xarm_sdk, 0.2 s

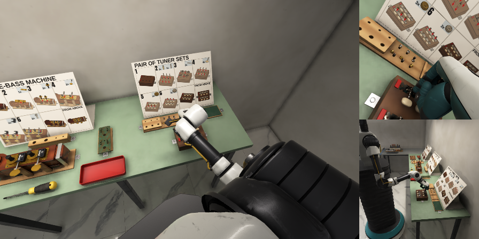R 431 -373 65, 0 0 -100, 92 -39 0, 0, tips 21 44 80, 17 51 126, 6 44 75, -10 40 66, -22 39 60. Base. Head -38 52. Camera 51 -51 747, 49 -38 -78, -62 -79 0
arm.set_servo_cartesian([431.1, -372.6, 64.7, -179.9, -0.1, 67.1])
arm.set_gripper_position(0)
arm.move_thumb(21.1, 44.2, 80.4)
arm.move_index(16.7, 51.3, 125.5)
arm.move_middle(6.0, 43.7, 74.6)
arm.move_ring(-10.0, 40.5, 66.0)
arm.move_little(-22.3, 38.9, 59.9)
base.move(0.0, 0.0, 0.0)
head.move(-38.2, 51.5)

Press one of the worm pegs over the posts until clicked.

arm.set_servo_cartesian([421.4, -393.7, 67.4, -179.9, -0.1, 67.1])
arm.move_thumb(21.1, 43.8, 80.1)
arm.move_index(16.7, 48.7, 125.0)
arm.move_middle(5.9, 43.3, 75.3)
arm.move_ring(-9.8, 40.4, 66.7)
arm.move_little(-22.7, 38.9, 60.6)
base.move(0.0, -0.2, 0.0)
